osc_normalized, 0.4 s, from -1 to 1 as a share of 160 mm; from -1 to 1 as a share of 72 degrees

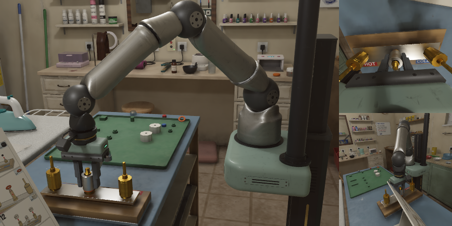R 466 427 75, 0 -1 -100, 100 3 0, 34. Base. Camera 48 1176 538, 24 -92 -32, -97 -24 -3

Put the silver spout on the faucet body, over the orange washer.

[0.000, 0.000, -0.007, 0.003, 0.000, 0.000, 0.17, 0.000, 0.000, 0.000]
